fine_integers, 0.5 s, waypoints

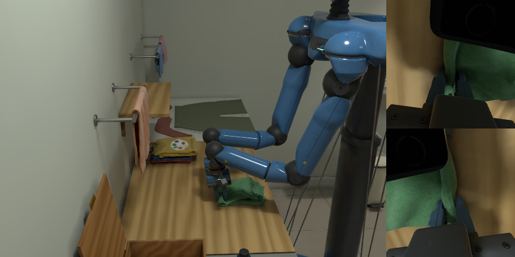R 440 -79 20, -14 5 -99, 99 -1 -14, 20. L 438 38 19, -14 -5 -99, -99 1 14, 21. Base. Camera 602 1425 901, -3 -92 -38, -100 4 -1
43960,-7871,2002,-21380,-21151,927,1994,43782,3839,1927,21111,-21331,-956,2064,0,0,0

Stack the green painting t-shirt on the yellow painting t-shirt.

42928,-7815,1964,-21334,-21155,898,793,42802,3862,1961,21153,-21366,-946,797,-20,7,0
